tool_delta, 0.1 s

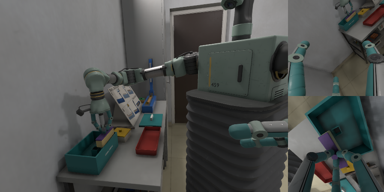R -205 298 609, 4 100 0, -33 1 94, 10, tips 0 -14 146, 7 6 145, -13 8 146. L 159 162 181, -83 43 37, 45 10 89, 142, tips 0 82 147, 71 -41 147, -71 -41 147. Base. Camera 1279, -1 24 97, 100 6 0

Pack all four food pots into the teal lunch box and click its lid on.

R499501506500500500498t500520488i481489486m525480480 L500500500500500500500 B500500500
